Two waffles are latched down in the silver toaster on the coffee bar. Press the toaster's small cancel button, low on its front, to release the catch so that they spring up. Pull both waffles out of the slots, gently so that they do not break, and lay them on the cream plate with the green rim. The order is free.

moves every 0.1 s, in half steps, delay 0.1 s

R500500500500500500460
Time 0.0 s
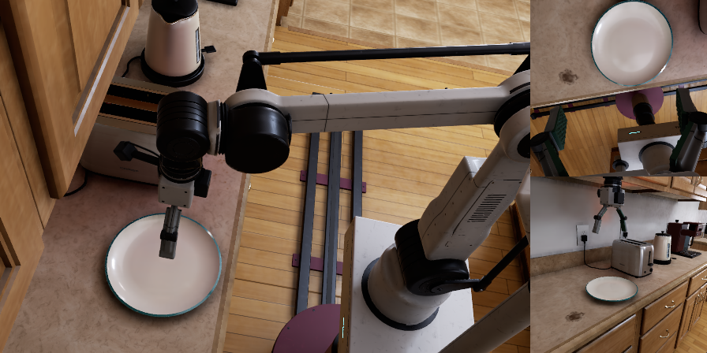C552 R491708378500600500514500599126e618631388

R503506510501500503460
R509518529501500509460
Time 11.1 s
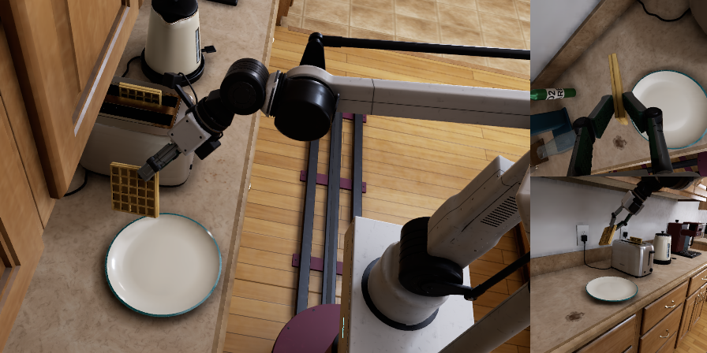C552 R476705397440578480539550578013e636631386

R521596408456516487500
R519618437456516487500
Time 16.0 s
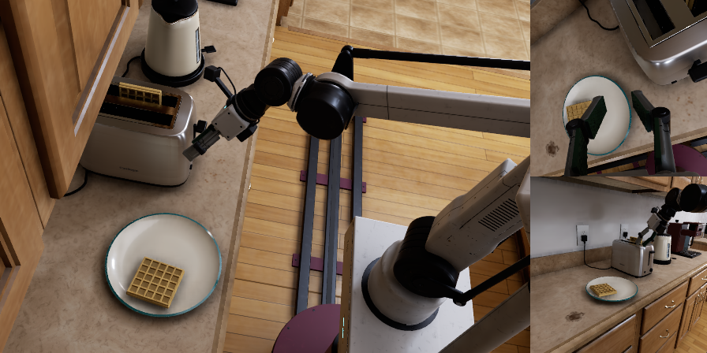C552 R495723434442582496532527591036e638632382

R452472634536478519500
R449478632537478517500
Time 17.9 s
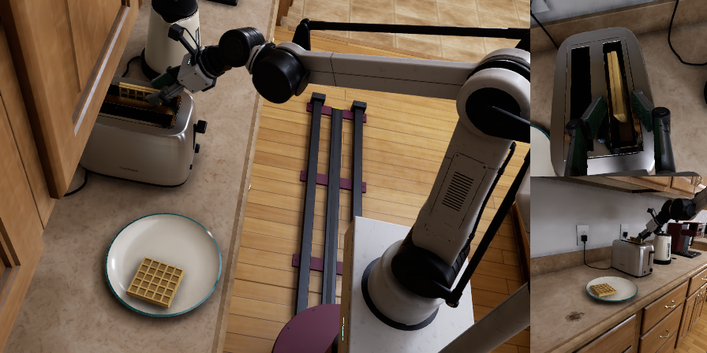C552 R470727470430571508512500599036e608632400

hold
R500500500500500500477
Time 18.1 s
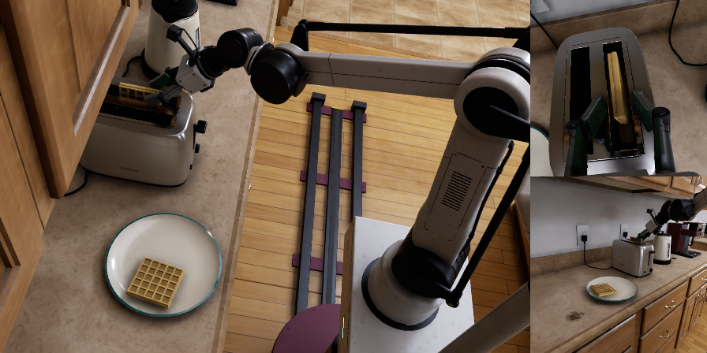C552 R470727470430571508512500599036e608632400

hold
hold
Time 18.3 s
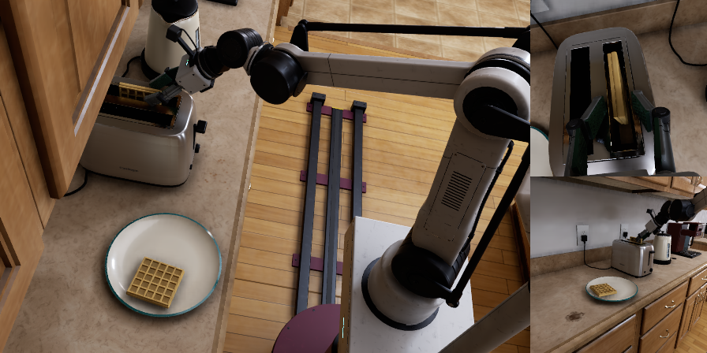C552 R470727470430571508512500599034e608632400

hold
hold
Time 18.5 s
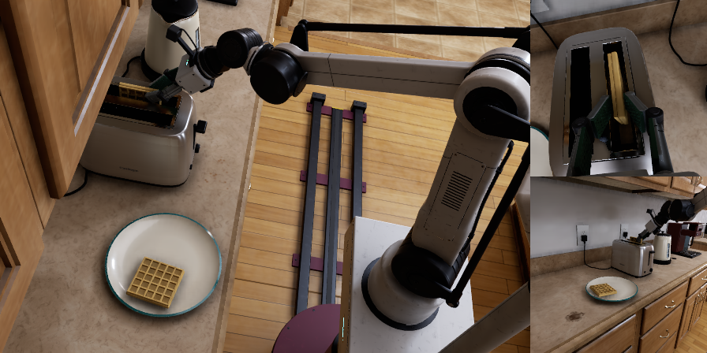C552 R470727470430571508512500599015e608632400

hold
R500484500
R500466500
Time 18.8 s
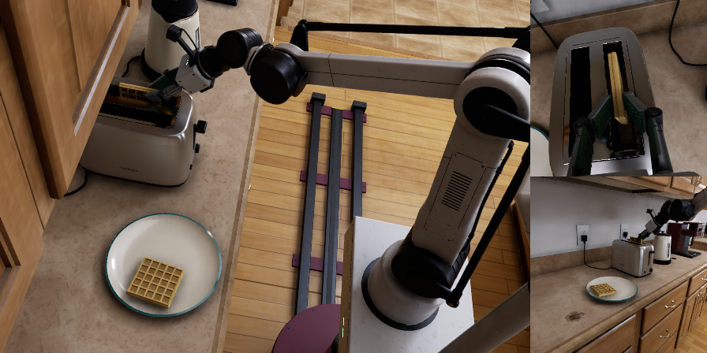C552 R470727470430571508512500599014e608632400

R500438500
R500414500
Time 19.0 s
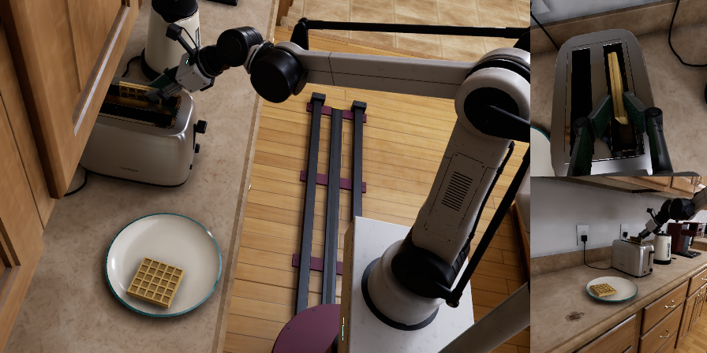C552 R470725470430571508512500599014e609632399

R501392496
R505382487497500501500
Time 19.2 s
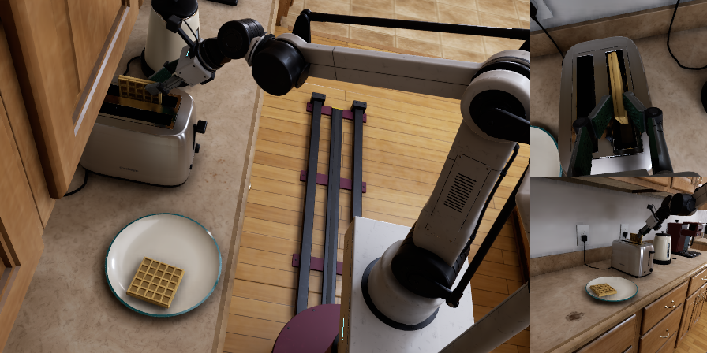C552 R469719470430571508512500599014e611632398

R513402456487506500500
R521434425476512496500
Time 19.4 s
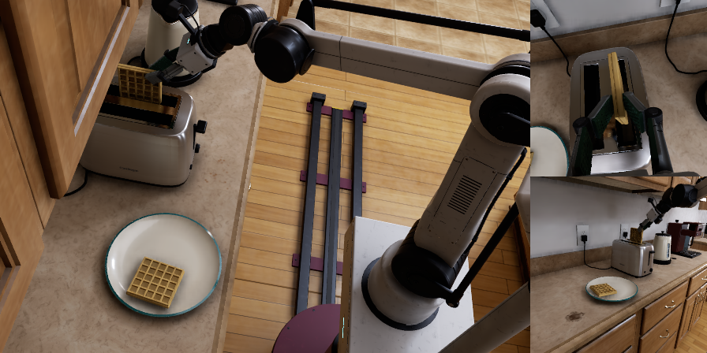C552 R470710470430571508512500599014e614631396

R527468397466518495500
R531486386462522493500
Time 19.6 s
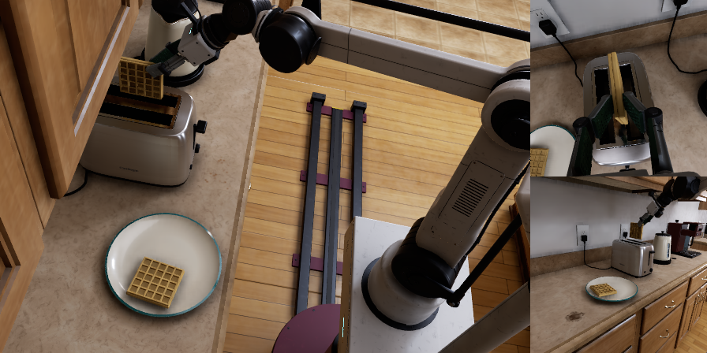C552 R471703465431572506514505599014e618631393

R530498381458522494500
R532504380456522491500
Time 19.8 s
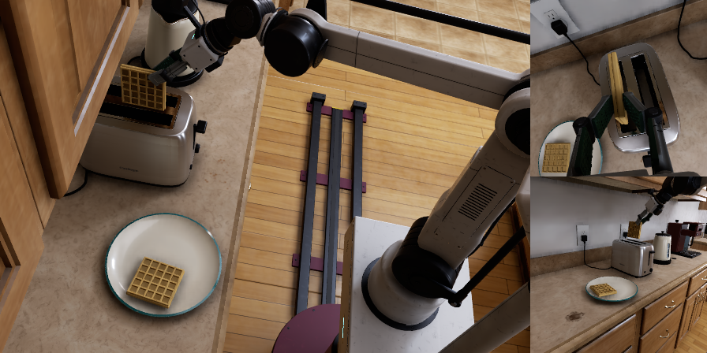C552 R473702456433574503520514597014e622631390

R532512382456522493500
R529520383456522491500
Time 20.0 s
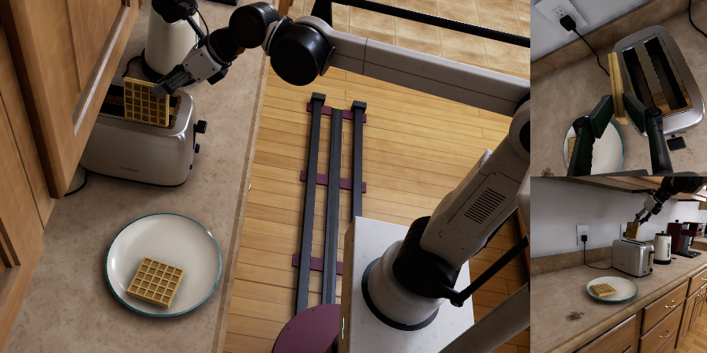C552 R476702447434575499527525593014e627631387

R531534386456522491500
R527548391456522491500
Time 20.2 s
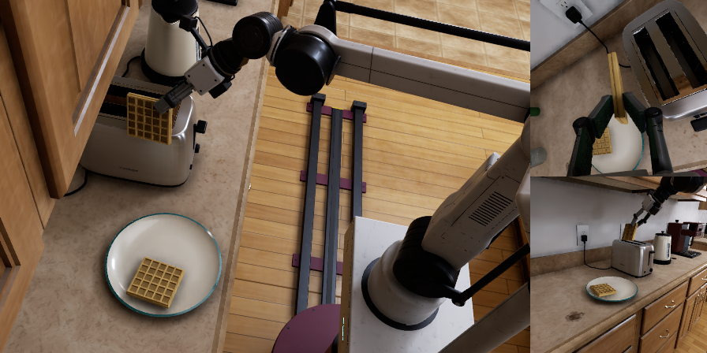C552 R479703438436576494533535588014e631631385

R525564401456522491500
R522576410456522491500
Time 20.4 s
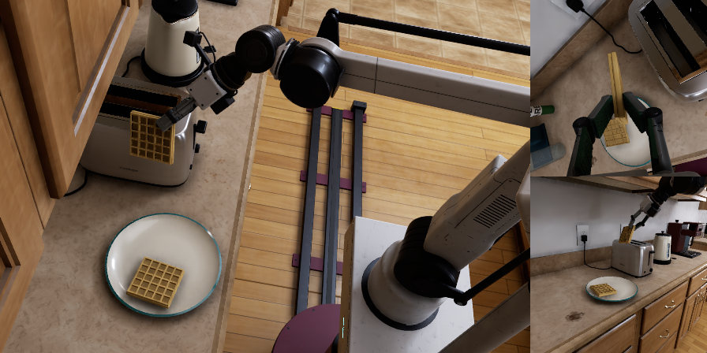C552 R481706429437577489539544581014e634631384

R520588422456522491500
R515598431455522491500
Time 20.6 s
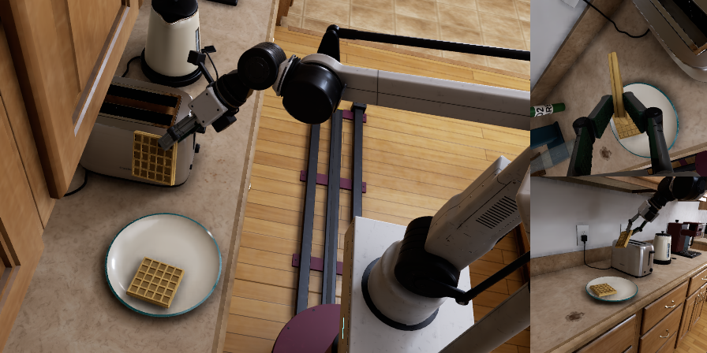C552 R483712421438577484545552572014e635631384

R514604439456522491500
R512606445456522491500
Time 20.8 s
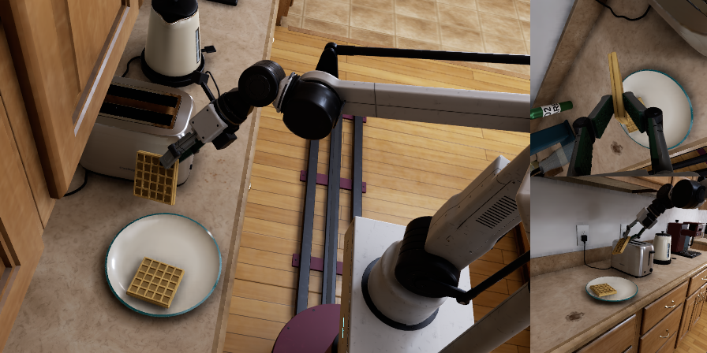C552 R484720415438576478551559563014e634631385

R511606455458520492500
R508602465462518493500
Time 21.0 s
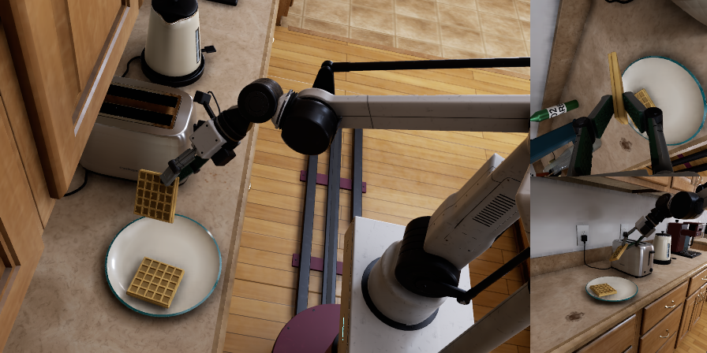C552 R485728411438574473556565552014e631631386

R505590479472512495500
R505572487
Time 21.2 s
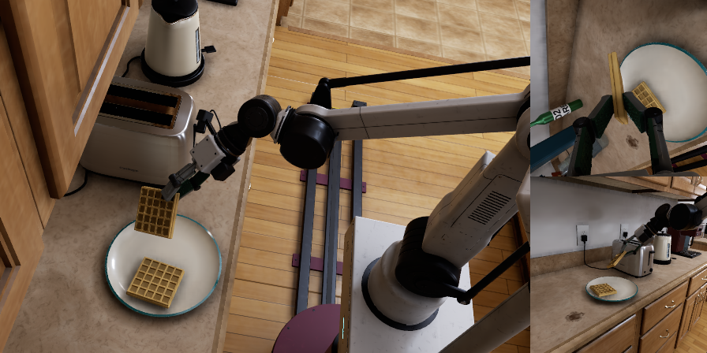C552 R486737408438572469559569541014e625631388

R504546495
hold
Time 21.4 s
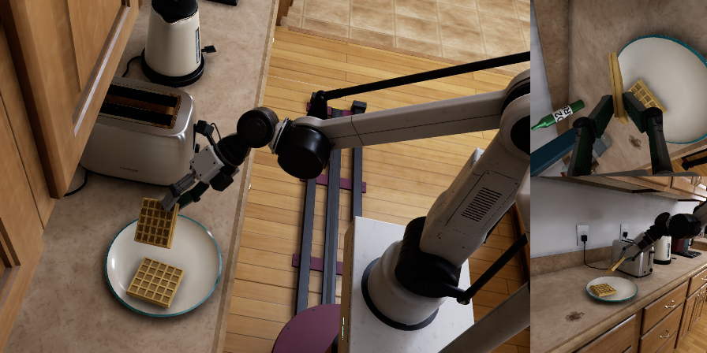C552 R486743406438570466561571535014e620631390

R500508500
hold
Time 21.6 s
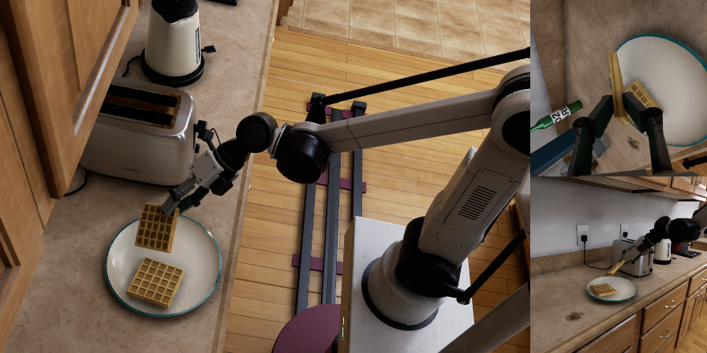C552 R486746406438570465561571534014e618631391

hold
hold
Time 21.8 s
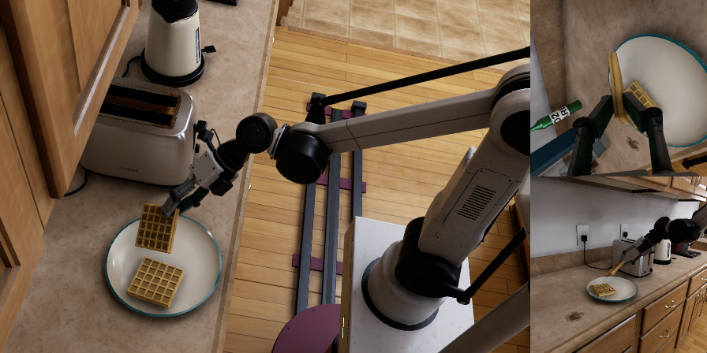C552 R487746406438571465562571535014e618631391

R504530501
R509558503
R520576509
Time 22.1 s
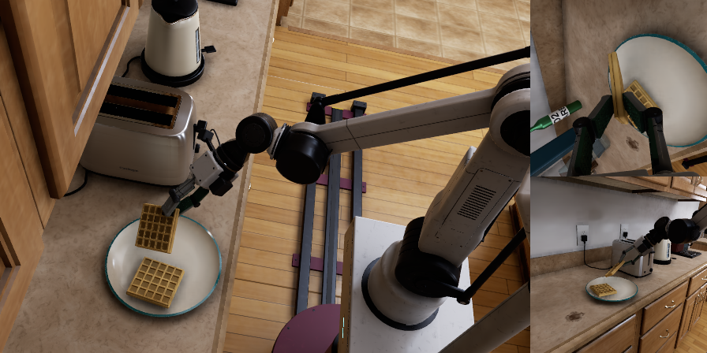C552 R487747406438571465562571535014e617631391

R527572513500500500506
R531562515
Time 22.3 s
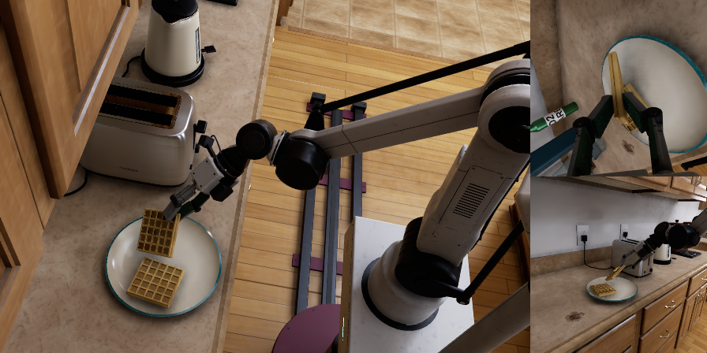C552 R488753406438570465561571535014e613631393

R527554513501500498518
R520548511503500492500
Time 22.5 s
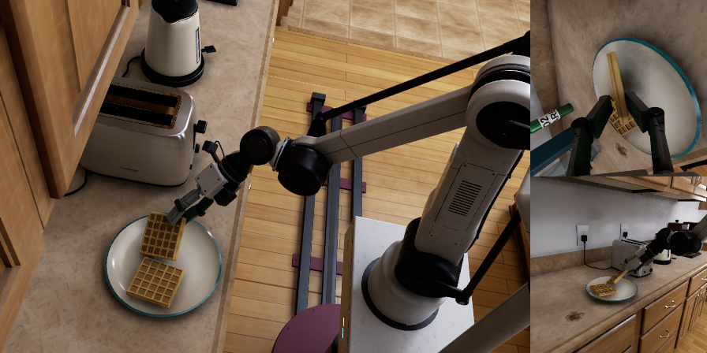C552 R490758408438570465561571534020e609632395

R513542506506500487526
R505528504511500480500
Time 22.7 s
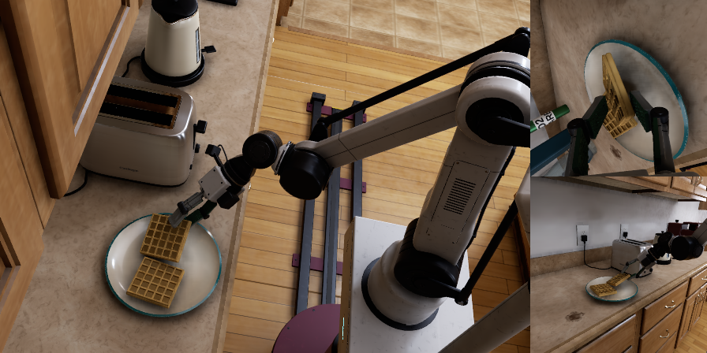C552 R492762409438571465562571535034e606633397

R502512501513500475525
R503498503515500474500
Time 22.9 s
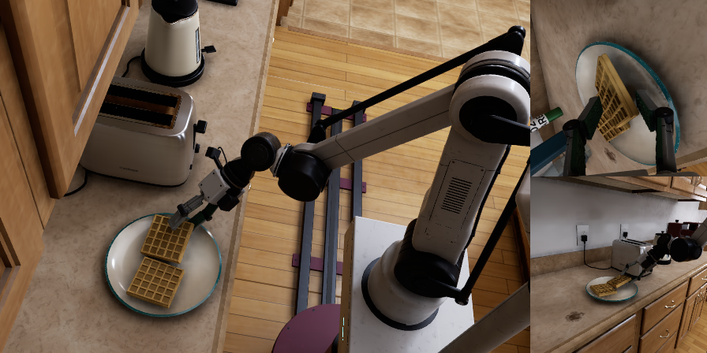C552 R493765409441574467565567536052e604633397

R511490506515500474500
R527490513511500480500
